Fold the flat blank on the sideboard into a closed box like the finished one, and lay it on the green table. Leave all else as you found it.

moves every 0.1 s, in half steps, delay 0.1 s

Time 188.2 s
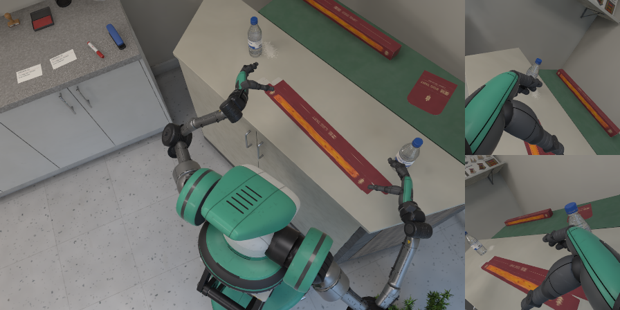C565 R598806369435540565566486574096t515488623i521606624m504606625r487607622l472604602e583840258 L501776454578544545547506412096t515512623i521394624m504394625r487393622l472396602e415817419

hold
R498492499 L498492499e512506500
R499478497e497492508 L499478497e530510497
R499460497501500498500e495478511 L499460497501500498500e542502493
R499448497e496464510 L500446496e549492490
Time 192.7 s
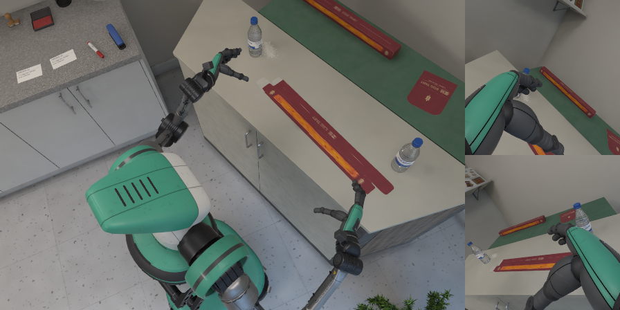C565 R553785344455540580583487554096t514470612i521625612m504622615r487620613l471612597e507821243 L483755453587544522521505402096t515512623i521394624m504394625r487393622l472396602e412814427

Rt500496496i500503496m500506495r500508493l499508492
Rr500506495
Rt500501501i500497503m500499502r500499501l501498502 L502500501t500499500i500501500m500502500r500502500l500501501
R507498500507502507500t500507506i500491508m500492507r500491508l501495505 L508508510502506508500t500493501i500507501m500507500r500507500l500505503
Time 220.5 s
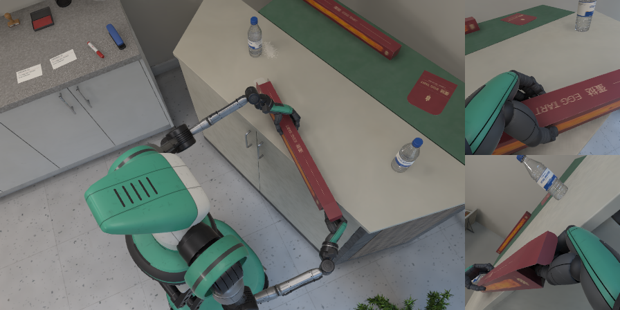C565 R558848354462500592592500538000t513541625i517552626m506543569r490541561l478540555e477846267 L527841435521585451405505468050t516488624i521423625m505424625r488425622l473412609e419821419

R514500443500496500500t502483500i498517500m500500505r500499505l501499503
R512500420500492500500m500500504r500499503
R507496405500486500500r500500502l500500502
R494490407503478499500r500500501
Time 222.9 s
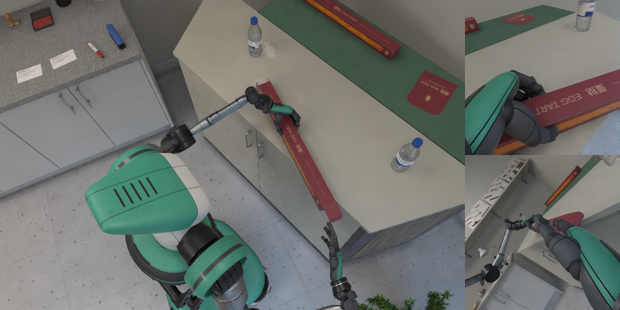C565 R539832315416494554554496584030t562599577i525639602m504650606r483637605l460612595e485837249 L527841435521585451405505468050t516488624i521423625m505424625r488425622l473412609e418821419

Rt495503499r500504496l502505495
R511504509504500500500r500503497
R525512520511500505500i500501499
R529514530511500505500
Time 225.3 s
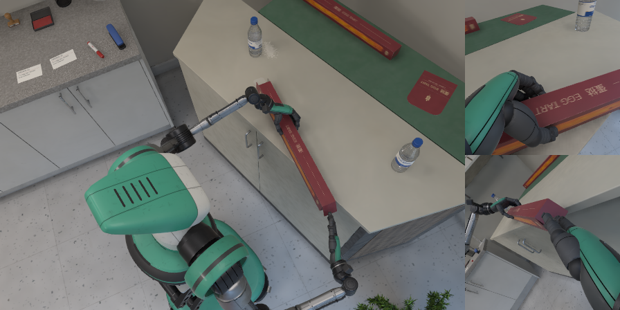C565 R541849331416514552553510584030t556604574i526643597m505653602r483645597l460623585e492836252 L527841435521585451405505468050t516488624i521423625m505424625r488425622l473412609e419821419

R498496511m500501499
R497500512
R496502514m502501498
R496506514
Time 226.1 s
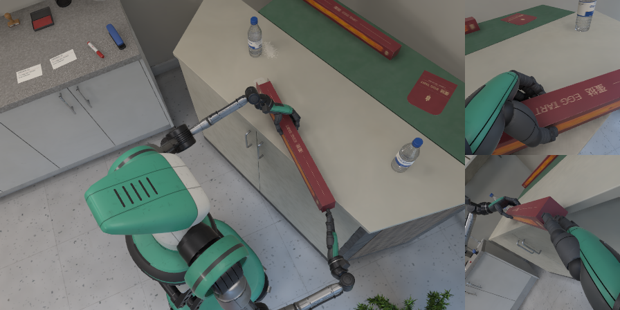C565 R540850334416515553554510583030t556604574i528643597m505654601r483645597l460623585e491837253 L527841435521585451405505468049t515488624i521423625m505424625r488425622l473412609e419821419

R496504510496498500500m500499501
Rm499499501
Ri498500501
R504502498502498501500
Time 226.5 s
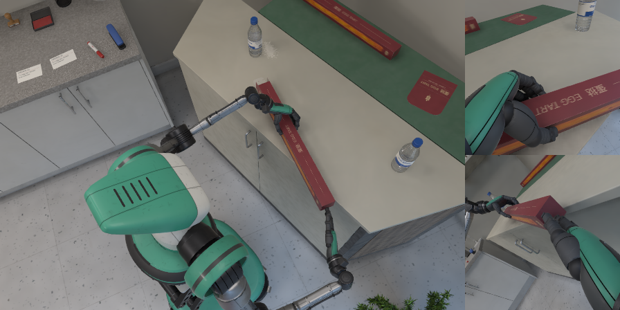C565 R539850336417516553555511583030t556604574i527644596m505653602r483645597l460623585e491837253 L527841435521585451406505468050t515488624i521423625m505424625r488425622l473412609e418821419

R505502492505498503500
R511498483507500504500i499501499 Lt495481497i500509499
R514492473508500505500i501501498
R513492475
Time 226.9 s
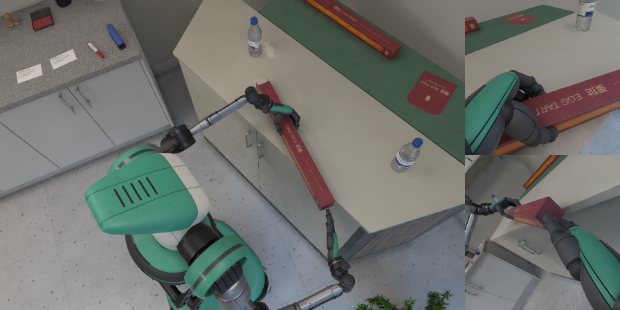C565 R541850332416512553554508584030t556604574i526644597m504653602r483645597l460623585e491837253 L527841435521585451406505468050t515488624i522423625m505424625r488425622l473412609e418821419

R507496488503498502500
Ri500501498
hold
hold
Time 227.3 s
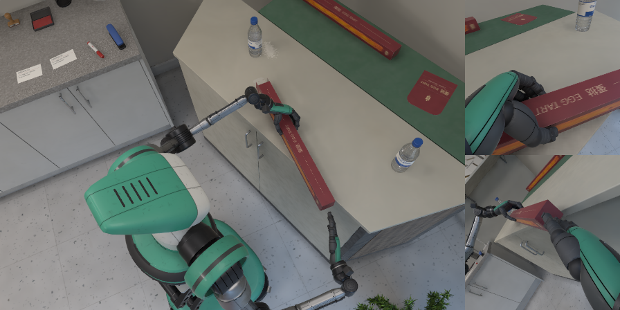C565 R541849330416510553553507584028t556604574i526641600m504653602r483645597l460623585e492837253 L527841435521585451406505468050t515488624i522423625m505424625r488425622l473412609e418821419

R500496496498500499500 L500510500
R500486488495500497500i501502497 L500502500
R499472478490500496500 L506494490500496500500
R497456467489500495500 L516486475500488500500
R494448464487502494500 L529486457500480500500t498481498m499506498
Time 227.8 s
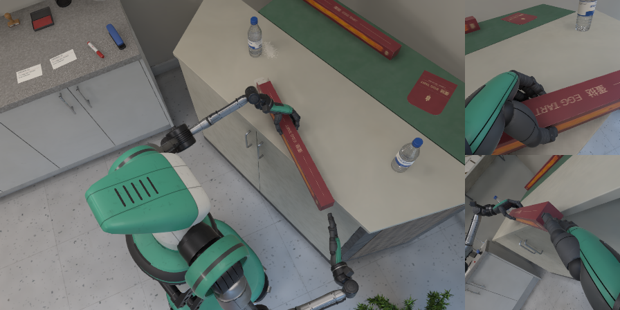C565 R541846327416514552554510584028t556604574i527641600m504653602r483645597l460623585e491835248 L528840434522585452406504465050t512488624i522424625m505424626r488423622l473411609e418822418

R492448467485504493500 L539492442501472498500
R491452480488506493500 L547498432500468500500t502481498i500507499r500504499
R492456490491508492500 L549500429500468500500
R490458496491508492500 L549500432500468500500
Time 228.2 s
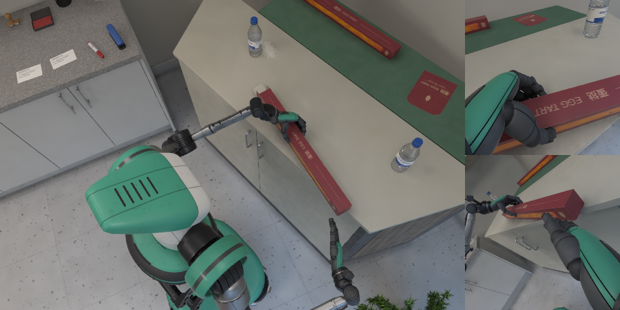C565 R540836322419524554558515580028t556604574i527641600m504653602r483645597l460623585e488831242 L536839422531585457415504447050t512489624i522424625m504424625r488424622l473411609e421826413

R489460498490508494500 L548500431500468500500e529504476
R488460500492508495500 L548500431500466500500e533490488
R488460500493510493500 L548500431502466501500t502480498e540484485
R492460502493508493500 L543502438500470500500e544492471
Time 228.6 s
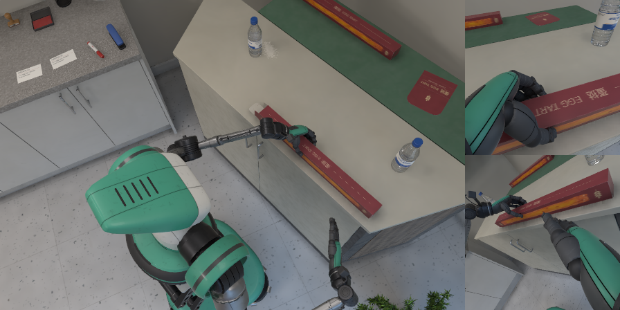C565 R538828321424531557563517575028t556604574i527641600m504653602r483645597l460623585e485829238 L546839409541585466430505429050t513489624i522424625m504424625r488424621l473411609e428825408

R498464503491506492500 L537506448501474498500e540498462
R510472514492504490500 L527512465500482500500
R527480524493500489500 L513512482t501482498
R543490536496494488500 L502510497500498500500t501491500i500504500m500503500r500501500
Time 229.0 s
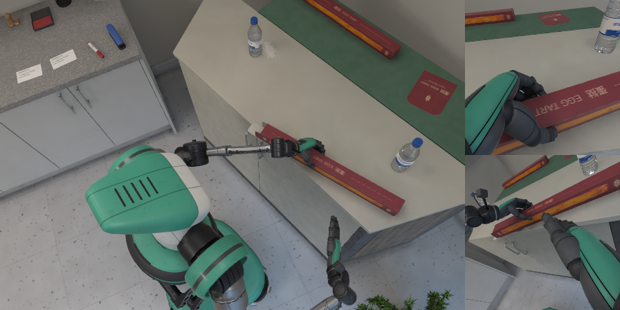C565 R539821323429540558568517571028t556604574i527641600m504653602r483645597l460623585e489826237 L553840399546585473442505419050t514488624i522423625m504424625r488424621l473412609e434825402

R557496545496490488500 Lt499500500i500500501m500499500r500499500l500499500
R563500551494490487500 L496502502t499501500i500499500
R565502550495490485500 L496490502t499502500i500499500m500499500r500498500l500498499
R564504549495490485500 L488470509t499502500i500498500m500498500r500498500l500498499
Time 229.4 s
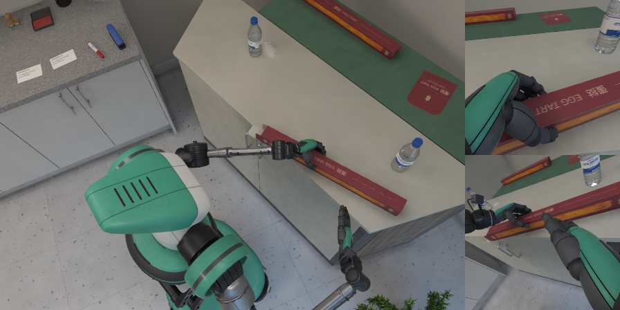C565 R550821332429548551564514576028t556604574i527641600m504653602r483645597l460623585e506820242 L553840399546584473442505418053t515490624i522422626m504422625r488423622l473411609e434825402

R564502549495490485500 L476450516498500499500t500503500i500497500m500497500r500496500l500496499e490484536
R564502549496490483500 L454450528494502499500t500507500i500490500m500490500r500489500l500492497e468488548
R563502551496490483500 L431460542488504497500t501506500i499490500m500489500r500489500l500493497e442506544
R563502551495490485500 L410474555482508496500t501503500r500492500
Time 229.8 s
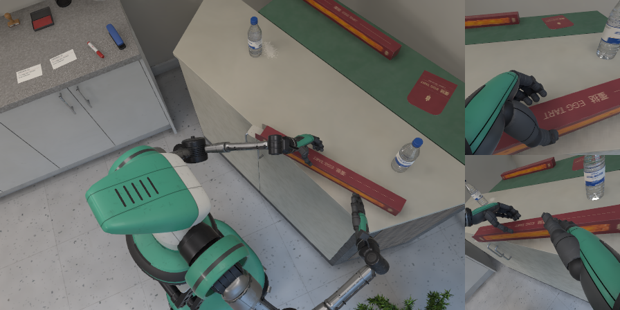C565 R564822341430557543558511581028t556604574i527641600m504653602r483645597l460623585e520815253 L547832403547583471442503419065t514495625i522414626m504415625r488414622l473404607e428824410

R563504551495490485500 L393482563480508495500l499500500
R561504550497490486500 L385486568477508495500l499500500
R560504551495490485500 L384488569477510495500l499501500
R549506554496492483500 L385488568478510493500l500501501
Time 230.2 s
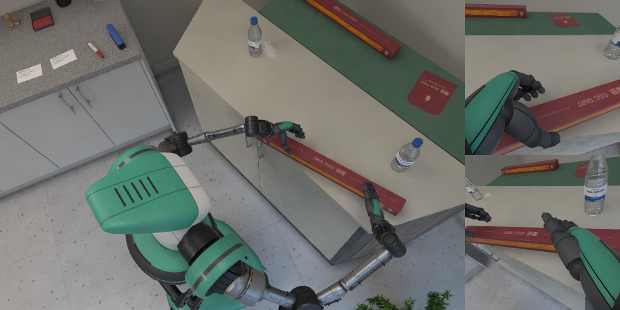C565 R577823351433565536553508585028t556604574i527641600m504653602r483645597l460623585e530810270 L525828416548576457438494422072t515497625i521410626m504410625r488409622l473405607e406828417

R530506558496494483500 L385488568476510492500l500501500
R504510561496496483500 L383496564478508491500
R480510566498500485500 L381508558478506486500l500501500
R465510568498502485500 L381526551478504482500
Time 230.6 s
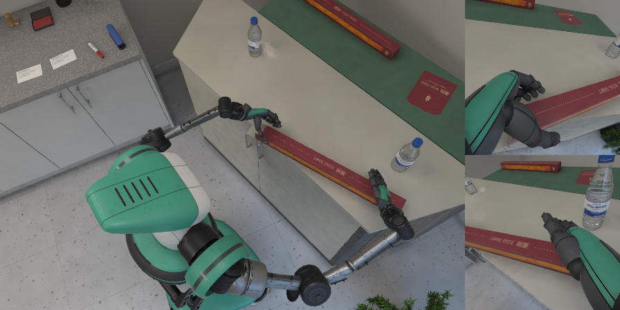C565 R582824362439573531550505587028t556604574i527641600m504653602r483645597l460623585e532809281 L502827429549566443433486427072t515497625i521410626m504410625r488409622l473407608e382827419

R459510566498504485500 L382540542480502476500
R458510568499504483500 L393554532484498473500
R456514567500502486500 L414564522489490472500
R460512565500502486500 L440572510494482472500
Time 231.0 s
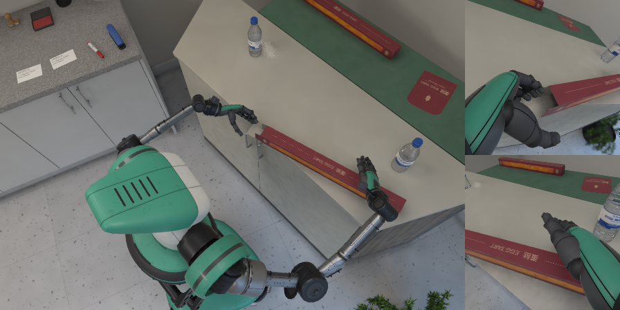C565 R575827375447579531552501586028t556604574i527641600m504653602r483645597l460623585e531812282 L482834436557551436431488429072t515497625i521410626m504410625r488409622l473408608e365828410

R461512563500502486500 L463578498496474472500
R468508551498502487500 L481570493499474478500
R477506537500502493500 L491552492500480486500
R487502520500502496500 L496528495501488491500
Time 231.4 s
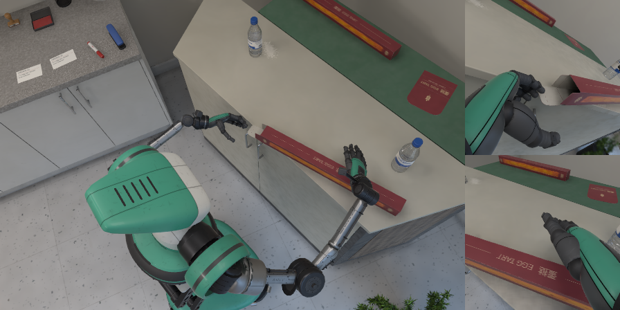C565 R567829387455584531553497585028t556604574i527641600m504653602r483645597l460623585e529815286 L474848437574537445441498419072t515497625i521410626m504410625r488409622l473408608e358836391

L499514497
R499500502
hold
L500498500
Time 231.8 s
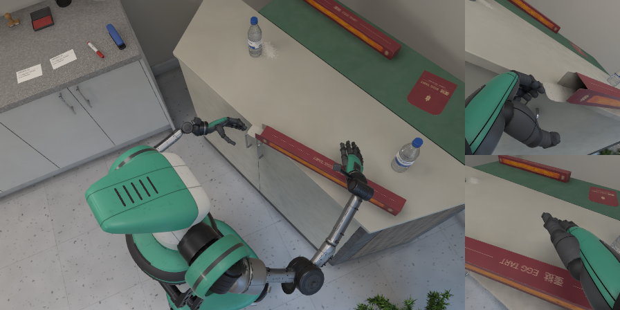C565 R566830390457585532553495585028t556604574i527641600m504653602r483645597l460623585e529815287 L474851436579534449445500416072t515497625i521410626m504410625r488409622l473408608e358838385

hold
hold
R499500497 L500498500
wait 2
Ri500501499
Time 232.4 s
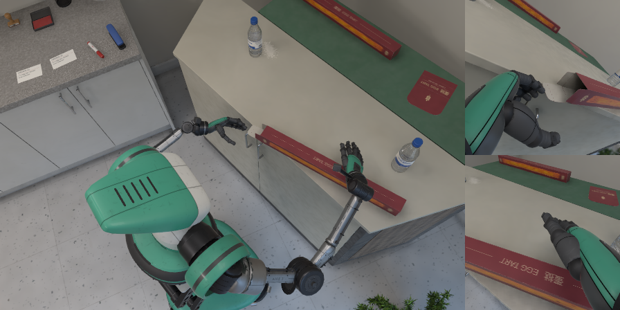C565 R566830390457585532553495585028t556604574i527641600m504653602r483645597l460623585e529815287 L474851436579534449445500416072t515497625i521410626m504410625r488409622l473408608e358838386

Rt504497501i499498501
Rt520478513i498489510m500493507r500497503
Rt520449531i496480516m500481515r502489511l502496504
Rt496423544i496474517m500466520r503477518l505492509
Rt451412536i497479511m500468515r504471518l509486514
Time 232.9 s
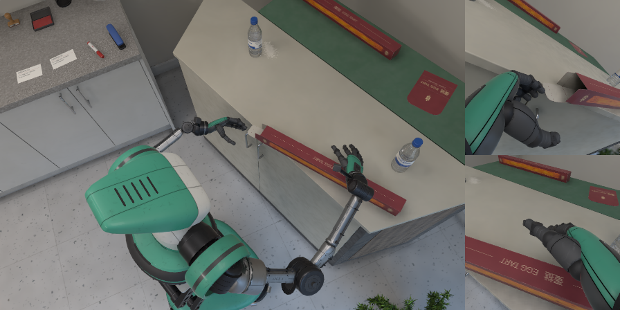C565 R566830390457585532553495585054t575556605i523618619m504632618r485633609l463619590e529815287 L474851436579534449445500416072t515497625i521410626m504410625r488409622l473408608e358838386

Rt446437519m500474507r503482510l509486512
Rt459465502r502485506
Rt483484497
Rt492492498l501498501
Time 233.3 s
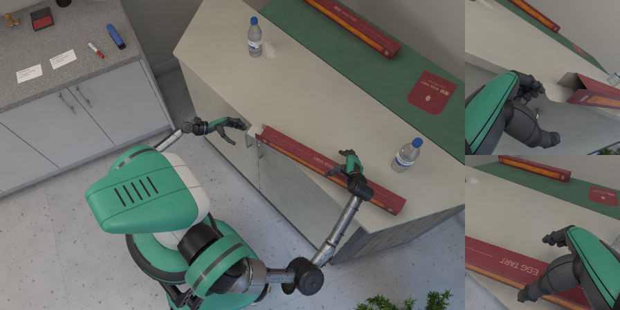C565 R566830390457585532553495585096t521494625i521603625m505607625r488610620l471605601e529815287 L474851436579534449445500416072t515497625i521410626m504410625r488409622l473408608e358838386

Rt496496499l501499501
Lt500501500i500498500m500502500
Lt500505500i498494500m500517494r500511498l500503502
Lt500510500i496489499m501535479r500530488l502522503
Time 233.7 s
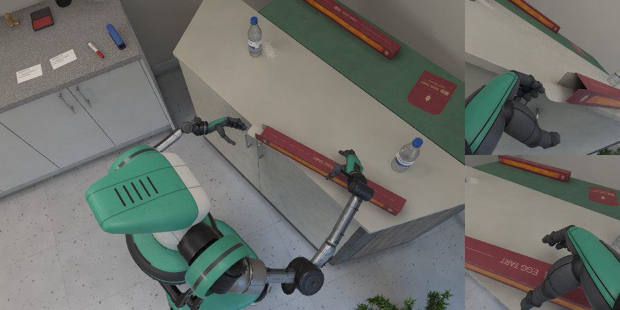C565 R566830390457585532553495585096t515488623i521603625m505607625r488607621l472604602e529815287 L474851436579534449445500416072t515498625i520407626m504415624r488412621l473408608e358838386

Lt500513499i495488498m502541458r501545466l506547488
Rl500501500 Lt500510498i496491498m502527458r502537454l507549461
Lr502518464l503527455
Lm501501491r501504483l500505469
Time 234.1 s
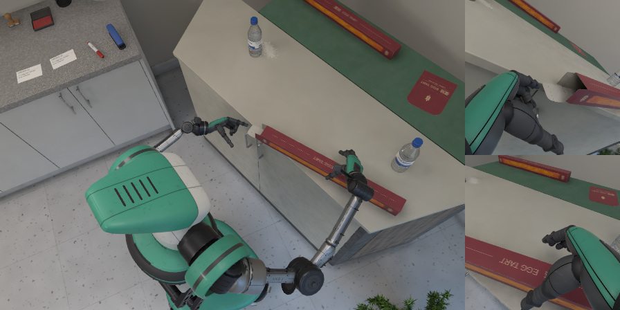C565 R566830390457585532553495585096t515488623i521603625m505607625r488607621l472604603e529815287 L474851436579534449445500416071t515511623i515395624m506456580r489459580l479462582e358838386

Lm500500497
Rt500501500i500499500m499497500r500498500l500498501 Lt500496501i500501500r500499495l500499494
R498508499t500506501i500494500m499492500r500492500l500494503 Lt500488502i500506502m500500499
R497518501t500511501i500490500m500487501r500488500l500491504 Lt500483501i500511501
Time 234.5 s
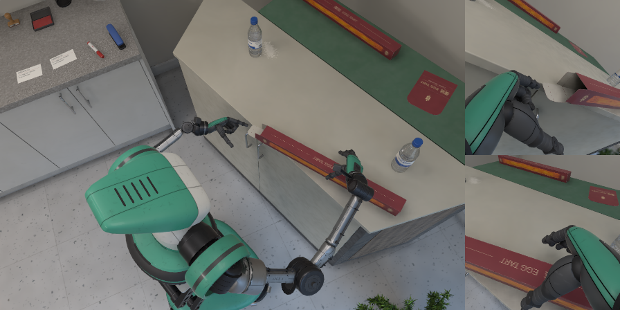C565 R566830390457585532553495585096t515490624i521600626m504603625r488604621l473599605e529815286 L474851436579534449445500416066t515507624i515396624m506456574r490460567l478461560e358838386

R498534503500502500500t500515501i500491500m500487501r500487500l500490504 Li500515501
R498546503t500513500i500491499m500488500r500488500l500495502 Lt500495500i500512500
R498548503500502500500t500504500i500499500m500499500r500494500l499500500 Lt500497500i500504500
R499538502498502499500t500501500i500501500m500499500r500499500 Lt500496500i500501500
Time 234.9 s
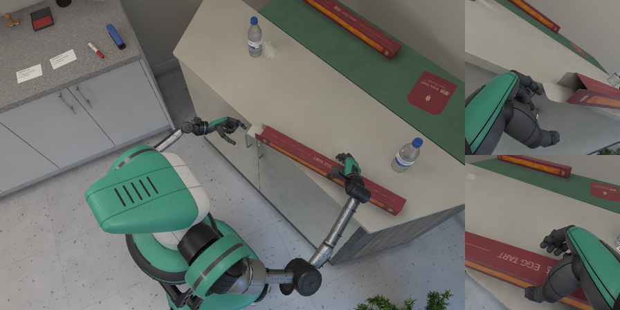C565 R565837390457585532554496584069t515505624i521589625m504589625r488589621l473588609e527818286 L474851436579534449445500416046t515495624i515411625m506456574r490460567l478461560e358838386

R499522502t500502500i500498500m500497500r500498500l500501500 Lt500491500i500505500m500500499r500500498l501499499
Rt500508500i500495500m500497500 Lt500499500i500502500m500501500r500500499l501500500
Rt500514500i500492500m500497500l500502499 Lt500502500i500501500m500500501
Rt500517499i500491500m500496500r500495500l500501500 Lm500500501
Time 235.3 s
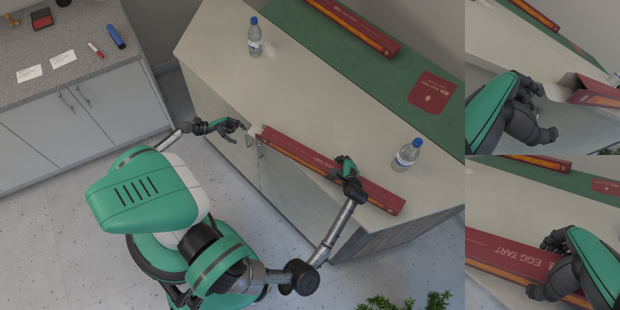C565 R565841391458585532554496584059t516512624i521585626m504587625r488587621l473589609e526819286 L474851436579534449445500416041t515491624i515414625m506457574r490460566l479461559e358838386

Rt500514498i500492499m500494499r500493500l500499500
Rt500512498i500492499m500494499
R500502500t500514497i500489499m500493499
R500508500t500515498i500489500l500499500
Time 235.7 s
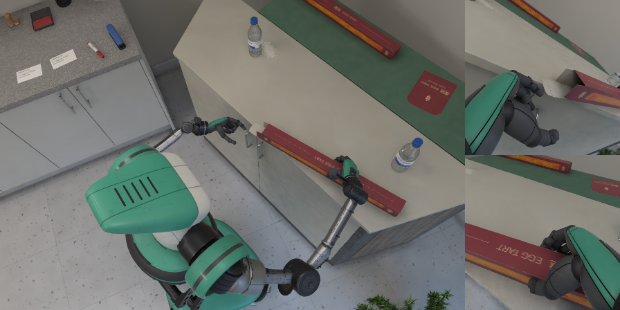C565 R565842391458585532555496584050t516517624i521582625m504582625r488582621l473588609e526819286 L474851436579534449445500416042t515493624i515414625m506456575r490460566l479461559e358838386

R500512500l500499500
R498516499t500516498i500489499
R498518499l500499500
hold
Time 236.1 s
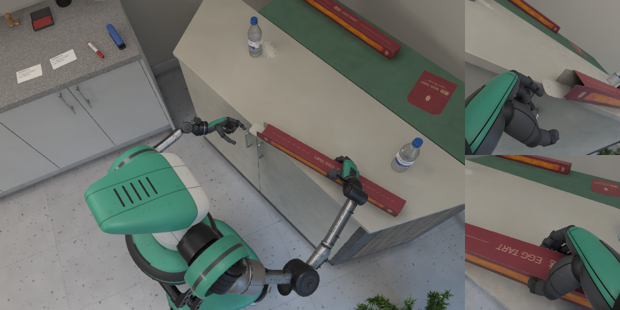C565 R565842391458585533555495584050t517517624i521582625m504582625r488581621l473587609e526820286 L473851436579534449445500416042t515493624i515414625m506456575r490460566l479461559e358838386

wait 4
L503500502
hold
hold
Rt498516497r500498500l499499500
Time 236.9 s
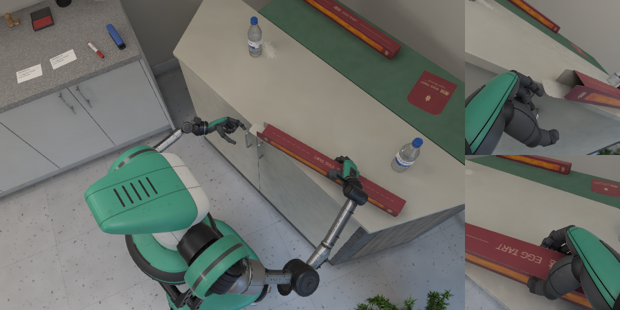C565 R565842391458585533554495584050t517517624i522582625m504581625r488581621l473586609e526820286 L474851436579534449445500416042t515493624i515414625m506456575r490460566l479461559e358838386

hold
L506504506500502500500
L519516523500506500500
Rt497515498i499489499m500495500l500499500 L531526533499510502500
L533522518501506503500
L525510497502502504500
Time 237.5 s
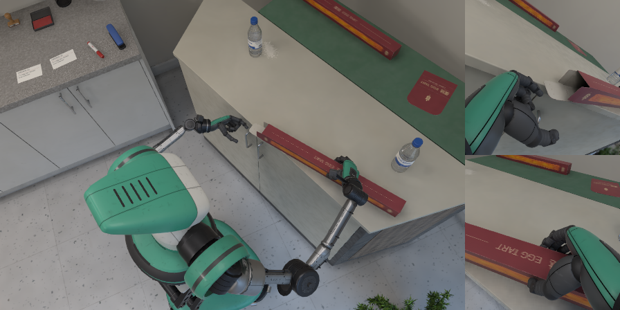C565 R565842391458585533554495584050t517517624i521582625m504581625r488581621l472585609e526820286 L478855440576534445441500419042t515493624i515414625m506456575r490460566l479461559e365840391

L519496488504500505500
R498516499t497516497l500499500 L515484491504500505500
L510474495503500507500
L506468499505500508500
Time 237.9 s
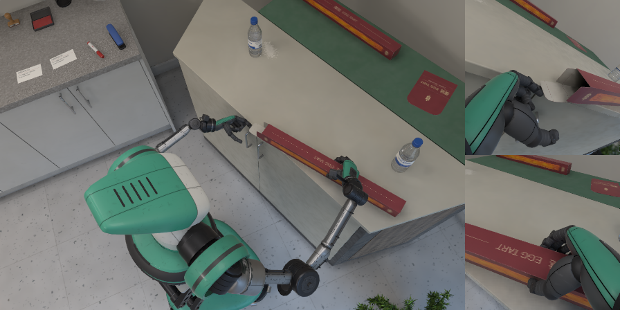C565 R565842391458585533554495584050t516517624i521582625m504581625r488581621l472584609e526820286 L481853438575538445441500419042t515493624i515414625m506456575r490460566l479461559e365839393

L503468499506500509500
L504472498506500509500
L508476495505500508500
L513480494506500506500
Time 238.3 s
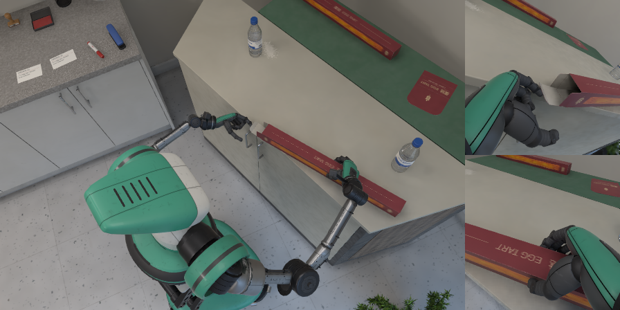C565 R565842391458585533555495584050t516517624i521582625m504581625r488581621l472584609e526820286 L481847438572545447441500419043t515493624i515414625m506456575r490460566l479461559e363836396

L517486492504500505500
L518488494504500505500t500504500i500496500
L515484502505500508500
L519478514507500511500
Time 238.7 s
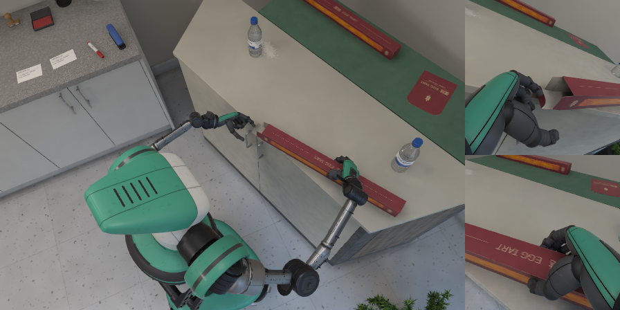C565 R565842391458585533555495584050t516517624i521582625m504581625r488581621l472584609e526820286 L484844437571549449441500419046t515495624i515412625m506456575r490460566l479461559e364836399

L535480527509500515500
L550490529511502516500
L552502516511500516500
L545510500512500515500t500496500i500504500
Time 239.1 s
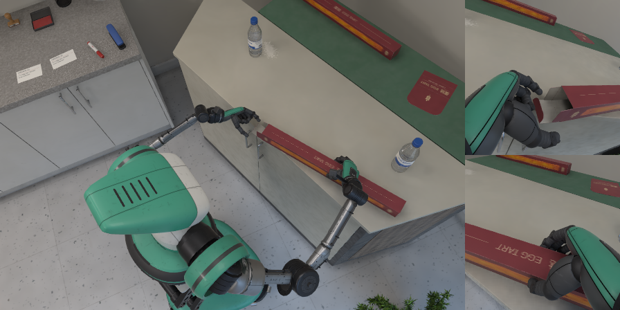C565 R565842391458585533555495584050t516517624i521582625m504581625r488581621l472584609e526820286 L491842441565559452441500419048t515496624i515410625m506456575r490460566l479461559e373834407

Rt496515497l500499500 L535516489508500510500t500491500i500509500
L526516488505500508500t500488500i500512500
L518510490t500489500i500512500
L511502493t500490500i500512500
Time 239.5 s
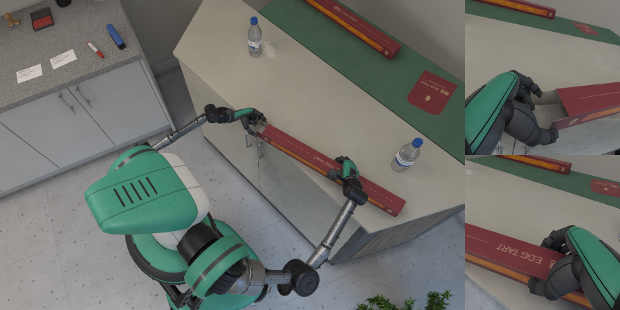C565 R565842391458585533555495584050t516517624i521582625m504581625r488581621l472583609e526820286 L498844440561566455441500419033t515487624i515420625m506456575r490460566l479461559e379835408

L508500495t500491500i500511500
L507500497t500491500i500501500
L506500499t500490500
L506500499t500499499i500504499
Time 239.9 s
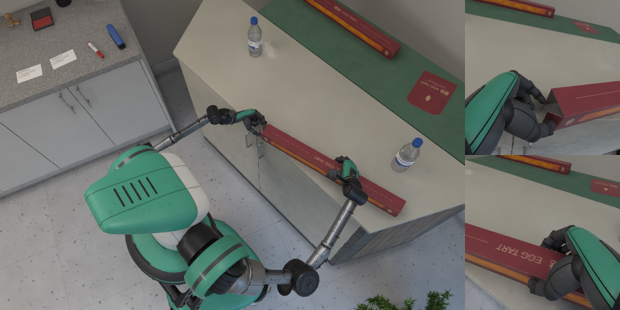C565 R565842391458585533555495584050t516517624i521582625m504581625r488581621l472583609e526820286 L499844439561566456441500419018t515476625i515429626m506456575r490460566l479461559e379836408

Lt501497498i501511498m500500498r500500499l500499499
Lt501497498i501512498m500500497r500500498l500499498
Lt501496499m500500497r500500497l500500498
Lt501496499i501505499m500500497r500500497l500500498
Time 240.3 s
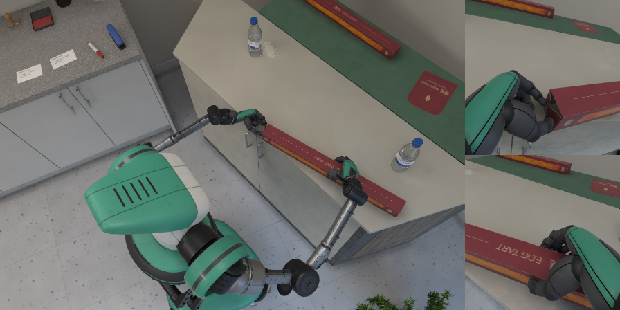C565 R565842391458585533555495584050t516517624i521581625m504581625r488581621l472583609e526820286 L499844438561566456441500419011t515472623i516437624m506457573r490460565l479461558e380836408

L502502501t501495499i501505499m500500497r500500497l500500498
Lt501494499i501506499m500500497r500500497l501499498
Lt500494499i500506499m500500497l501499498
Lt500494499i500506499m500500497r500499498l500499498
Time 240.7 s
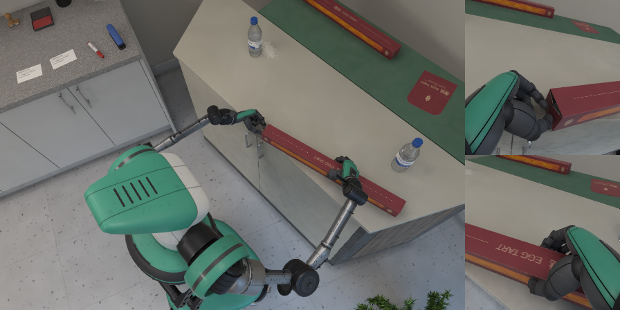C565 R565842391458585533555495584050t516517624i521582625m504581625r488581621l472583609e526820286 L499844438561566456441500419002t516467622i517443623m506457569r490460561l479460556e380836408

Lt500493499i500506498m500500497r500499498l500500498
Lt501493499i501507498m500499498r500499498l500499498
Lt501493498i501507498r500499498
Lm500499499l500499499
